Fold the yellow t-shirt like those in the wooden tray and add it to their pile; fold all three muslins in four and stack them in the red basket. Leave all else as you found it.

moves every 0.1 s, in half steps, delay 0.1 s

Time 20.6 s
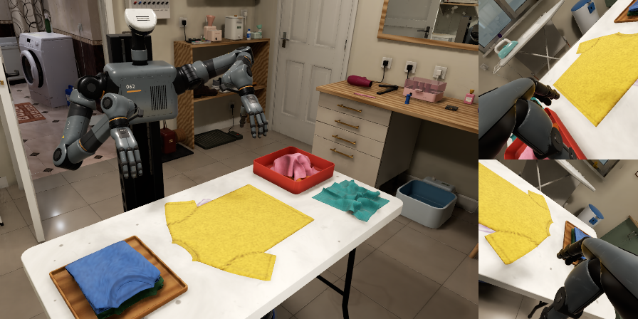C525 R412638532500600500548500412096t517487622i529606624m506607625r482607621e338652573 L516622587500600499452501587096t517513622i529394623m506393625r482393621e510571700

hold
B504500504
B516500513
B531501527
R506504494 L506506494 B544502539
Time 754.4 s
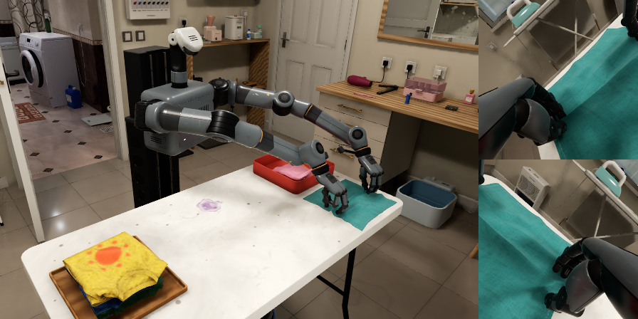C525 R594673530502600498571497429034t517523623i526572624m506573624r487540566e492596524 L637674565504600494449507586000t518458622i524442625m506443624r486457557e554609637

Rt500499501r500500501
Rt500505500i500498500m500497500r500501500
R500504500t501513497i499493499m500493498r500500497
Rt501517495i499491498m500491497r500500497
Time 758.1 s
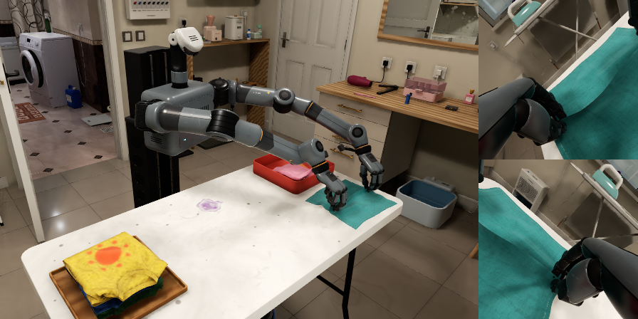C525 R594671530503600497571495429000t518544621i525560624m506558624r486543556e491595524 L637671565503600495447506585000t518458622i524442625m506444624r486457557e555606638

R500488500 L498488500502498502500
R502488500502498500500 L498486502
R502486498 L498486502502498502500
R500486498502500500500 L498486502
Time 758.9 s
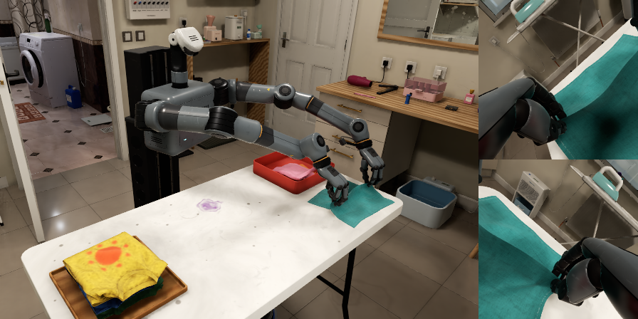C525 R595665529503600499572497431000t518544621i525560624m506558624r486543556e490592522 L636665566501600497444503583000t517458622i524442625m506444624r486457557e555601639

R500492500502500502500
hold
hold
hold
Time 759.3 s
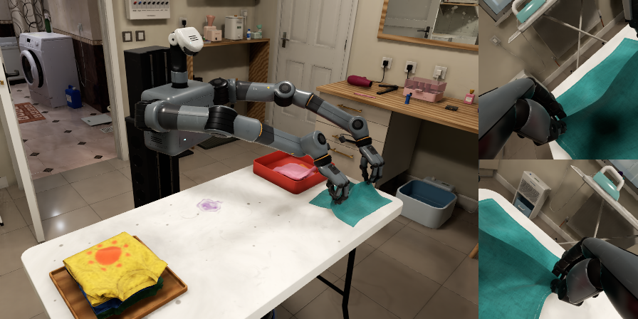C525 R595663529502600500572498431000t518544621i525560624m506558624r486543556e490592522 L636664566500600497444503583000t517458622i524442625m506444624r486457557e555599640

hold
L500498500
R500498500
R498498500
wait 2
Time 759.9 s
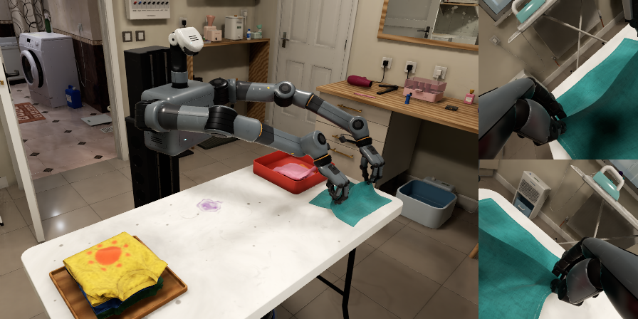C525 R595663529502600500572498431000t518544621i525560624m506558624r486543556e490591522 L636664566500600497444502583000t517458622i524442625m506444624r486457557e555599640

hold
hold
hold
hold
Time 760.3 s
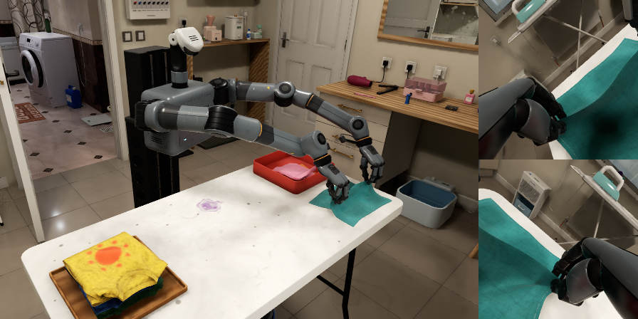C525 R594663529502600500572498431000t518544621i525560624m506558624r486543556e490591522 L636664566500600497444502583000t517458622i524442625m506444624r486457557e555599640

hold
hold
R500496500e498490502 L500496500
R500488500e500482502 L500488500e498486498
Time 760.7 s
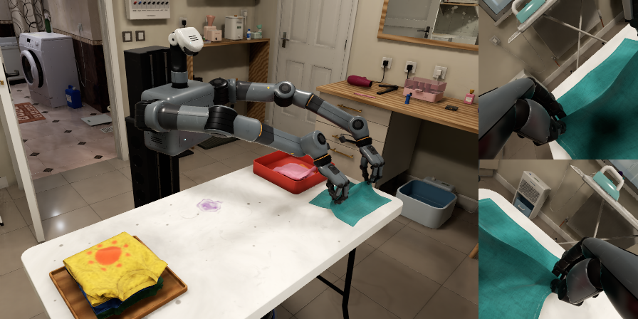C525 R594663529502600500572498431000t518544621i525560624m506558624r486543556e490591522 L636664566500600497444502583000t517458622i524442625m506444624r486457557e555599640

R500474500e500472502 L498474500e500474498
R500462500e500462500 L498462500e500464500
R498450500e498454498 L498450500e500456500
R500442500e498448498 L500442500e500448500
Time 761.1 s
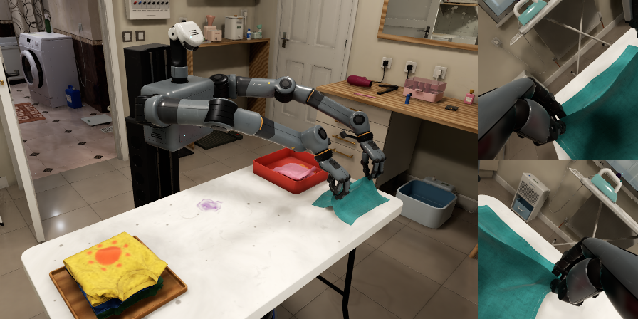C525 R595657529502600500572498431000t518544621i525560624m506558624r486543556e490586522 L636657566500600497444502583000t517458622i524442625m506443624r486457557e555594640

R500446500e498450498 L500444500e500450498
R500454500e500454500 L500454500e500454498
R498456500e500456498 L498458500e500456498
R500456500e500454498 L500458500e500456500
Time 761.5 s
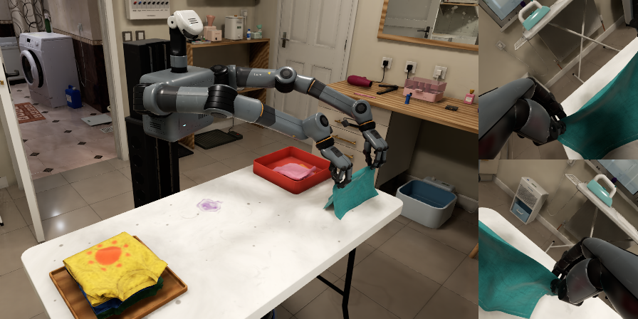C525 R595645529502600500572498431000t518544621i525560624m506558624r486543556e490575522 L636646566500600497444502583000t517458622i524442625m506443624r486457557e555583640

R500454500e500454500 L500454502e500456500
R500454500e500454500 L498454502e500454500
R500454500e500454500 L498452500e500454500
R498456500e500454500 L500454500e500456498
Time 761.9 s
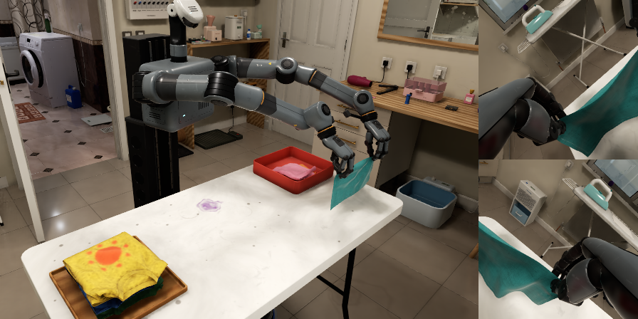C525 R595636529502600500572498431000t518544621i525560624m506558624r486543556e490565522 L636636566500600497444502583000t516458622i524442625m506443624r486457557e555573640

R498456500e498454498 L500456500e500456498
R500460500e500458500 L500460500e500458496
R500470500e502466502 L498470500e500466496
R500486500e498480500 L498486500
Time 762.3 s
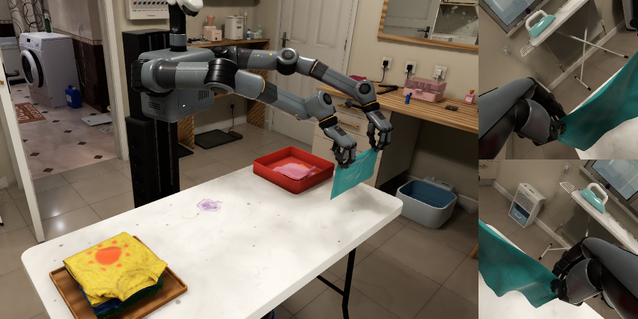C525 R595627529502600500572498431000t518544621i525560624m506558624r486543556e490556522 L636627566500600497444502583000t516458622i524442625m506443624r486457557e555564640

hold
hold
hold
hold
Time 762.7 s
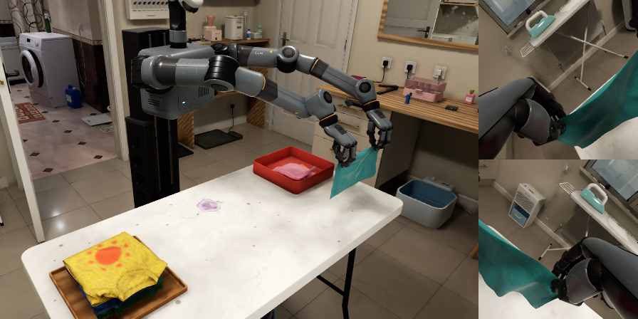C525 R595626529502600500572498431000t518544621i525560624m506558624r486543556e490553522 L636626566500600497444502583000t516458622i524442625m506443624r486457557e555561640

hold
hold
hold
hold
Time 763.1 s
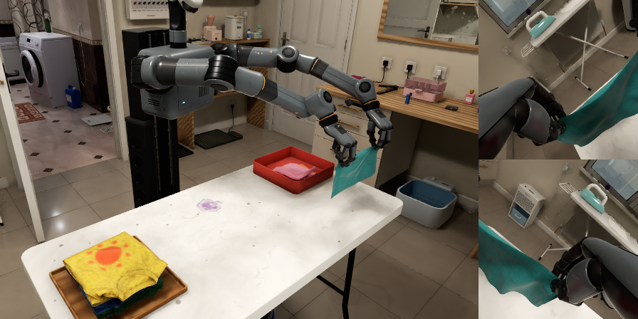C525 R595626529502600500572498431000t518544621i525560624m506558624r486543556e490553522 L636626566500600497444502583000t516458622i524442625m506443624r486457557e555561640

hold
hold
hold
hold
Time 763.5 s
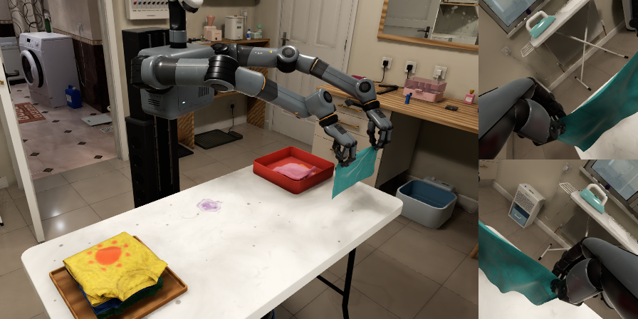C525 R595626529502600500572498431000t518544621i525560624m506558624r486543556e490553522 L636626566500600497444502583000t516458622i524442625m506443624r486457557e555561640

hold
hold
hold
hold
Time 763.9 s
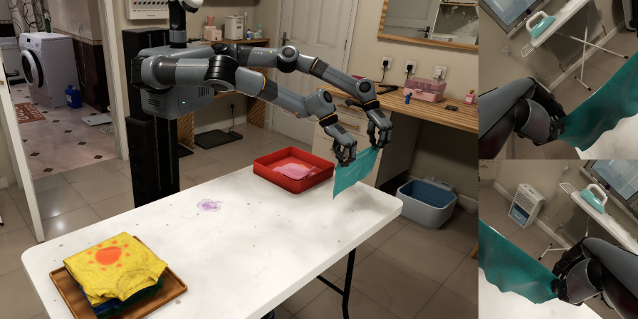C525 R595626529502600500572498431000t518544621i525560624m506558624r486543556e490553522 L636626566500600497444502583000t516457622i524442625m506444624r486457557e555561640

hold
hold
hold
hold
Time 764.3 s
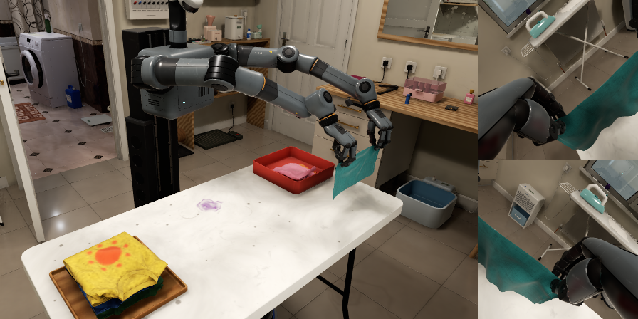C525 R595626529502600500572498431000t518544621i525560624m506558624r486543556e490553522 L636626566500600497444502583000t516457622i524442625m506444624r486457557e555561640

hold
hold
hold
hold
